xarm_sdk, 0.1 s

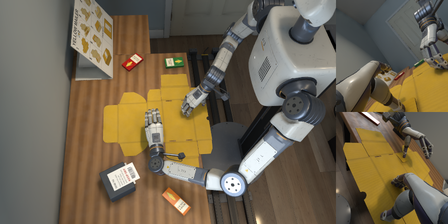R 317 -44 22, -8 -4 -100, 87 48 -9, 83, tips 15 -3 125, 21 96 126, 4 95 125, -12 97 122, -27 94 107. L 514 38 67, 3 -79 -62, -3 62 -79, 96, tips 15 11 123, 21 -106 124, 4 -106 125, -13 -107 122, -28 -104 102. Camera 568 620 1256, -8 -47 -88, -100 8 5
right.set_servo_cartesian([316.8, -44.3, 21.6, -174.8, 0.0, 119.1])
right.set_gripper_position(736)
right.move_thumb(15.2, -2.5, 124.6)
right.move_index(21.1, 95.9, 125.8)
right.move_middle(3.7, 95.4, 125.0)
right.move_ring(-12.3, 96.5, 121.6)
right.move_little(-27.3, 93.9, 107.4)
left.set_servo_cartesian([513.7, 38.2, 66.9, -128.1, 0.0, -177.6])
left.set_gripper_position(850)
left.move_thumb(15.4, 10.9, 123.5)
left.move_index(21.1, -105.7, 124.2)
left.move_middle(4.0, -106.2, 125.3)
left.move_ring(-12.5, -106.9, 121.5)
left.move_little(-28.1, -104.4, 102.2)

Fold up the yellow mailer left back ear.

right.set_servo_cartesian([313.7, -44.8, 14.7, -172.9, -0.2, 119.3])
right.set_gripper_position(741)
right.move_thumb(14.8, -3.3, 124.2)
right.move_index(21.1, 95.8, 125.8)
right.move_middle(5.5, 96.4, 126.7)
right.move_ring(-12.3, 96.1, 121.7)
right.move_little(-27.3, 96.5, 106.6)
left.set_servo_cartesian([513.8, 44.4, 73.9, -128.1, -0.1, -177.5])
left.move_thumb(14.4, 10.9, 123.5)
